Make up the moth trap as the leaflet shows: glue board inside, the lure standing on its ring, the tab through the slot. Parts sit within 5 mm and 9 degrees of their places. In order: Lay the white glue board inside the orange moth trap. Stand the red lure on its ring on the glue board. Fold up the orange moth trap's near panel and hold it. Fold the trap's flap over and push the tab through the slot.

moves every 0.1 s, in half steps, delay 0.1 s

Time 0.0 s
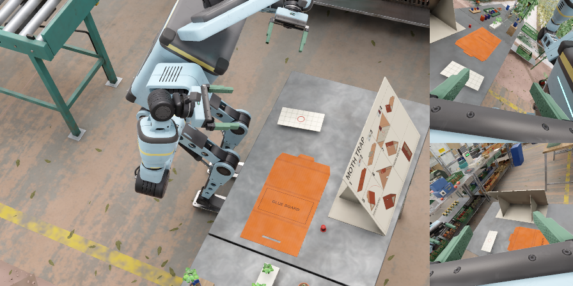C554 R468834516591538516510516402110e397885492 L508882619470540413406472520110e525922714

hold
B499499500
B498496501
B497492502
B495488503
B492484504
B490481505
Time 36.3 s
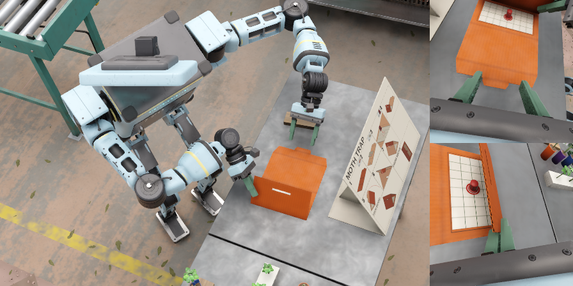C554 R475936503537568437466446423001e392900492 L519931551473573438408500540068e521882660

hold
hold
R500502500 L498524486
Re502486498 L497546476498498500500
R500504500 L497550478
Re504482498 L499540488
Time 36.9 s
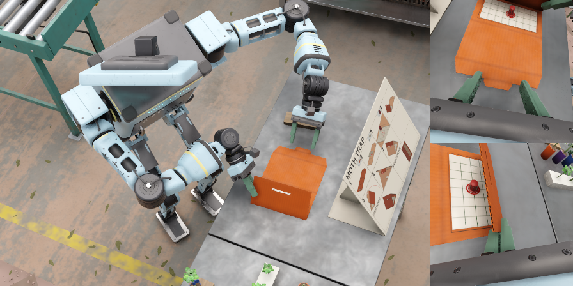C554 R475936503537568437466447422001e392899491 L518936548473573437408500539068e522884658

R500504500 L499522494
hold
L500502500
hold
L500502500500500500488
hold
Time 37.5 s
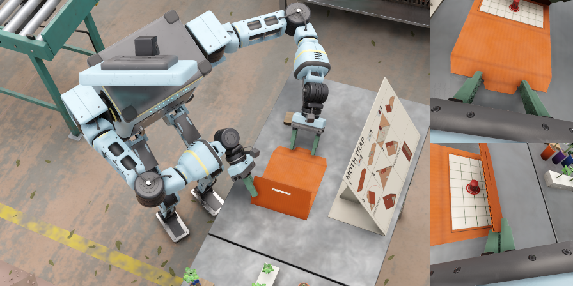C554 R475936503537568437466446423001e393896491 L518941547474573437408501539068e522886656

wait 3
L500502500500500500495
hold
hold
L500492498508500497500
L500480496515500494500
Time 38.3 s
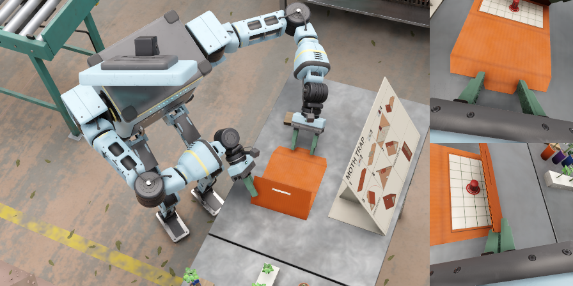C554 R475936503537568437466446423001e393896491 L518941547474573437408501539059e522886656

L497466492527502489500
L497458488538500483500
L494450483546500480500
L493446479548500480500e521478395
L491448473548500478500e516468381
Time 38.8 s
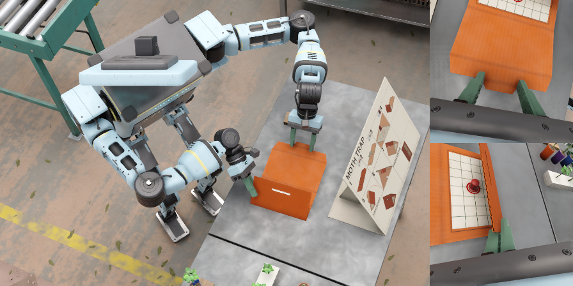C554 R475936503537567436466446423001e393896491 L517931545485592465408500539059e526884643

L488452471546500478500
L486456469542500481500
L487464473538500483500
L493490489531500486500
L501518506523500491500
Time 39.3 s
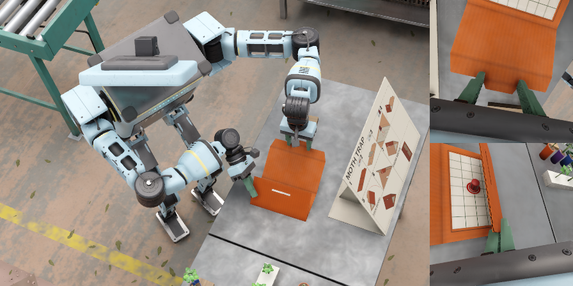C554 R475936502537568436466446423001e393896491 L515919538503600504408501539059e527876613

L508538519517502494500
L509548525513502494500
L509554523513502494500
L506550519514502496500
L503532510
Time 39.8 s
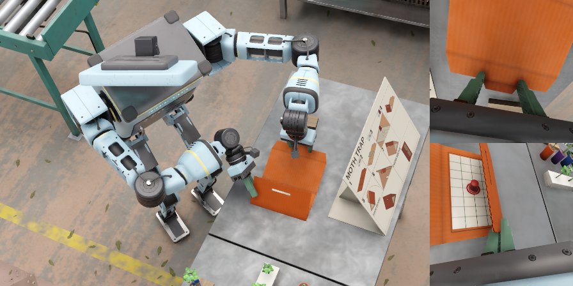C554 R475936503537568436466446423001e393896491 L517931544509598519408501539059e526879608

L500512504502500500500
hold
hold
L500500498500500500510
L500500498500500500508
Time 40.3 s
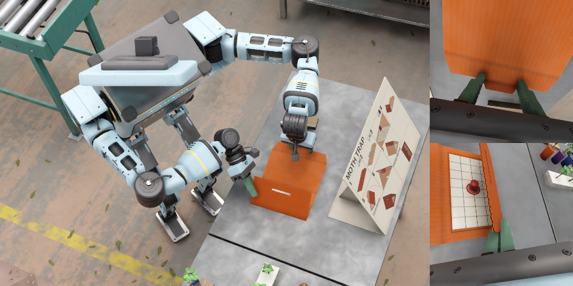C554 R475936503537568436466446423001e393896491 L517933545510597521408501539067e526880608

hold
hold
L502496500
L502480500498490500500
L500466502496476498500
L500474504492450497500
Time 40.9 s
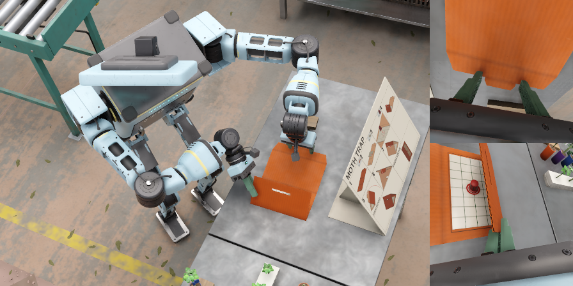C554 R475936503537568436466446423001e393896491 L517930544509597521406501534067e526879609

L500490504488428497500e505494524
L500498504486416498500
L500498502486414498500
L500498502485412496500
L502498502485412496500
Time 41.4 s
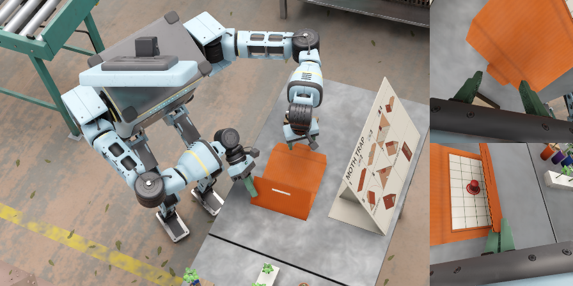C554 R475936503537568436466446423001e393897491 L517928545499599511407503465067e528879616

L502498502485414496500
L502498502488418497500e502496532
L502498502490432497500
L504498502492448497500
L502502502496472498500
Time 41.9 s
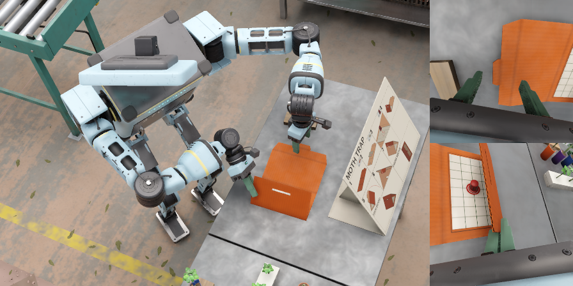C554 R475936503537568437466446423001e393896491 L518927546498600498450498414067e528879623

L502500500498490500500
hold
hold
L497518494500502500500
L493534489
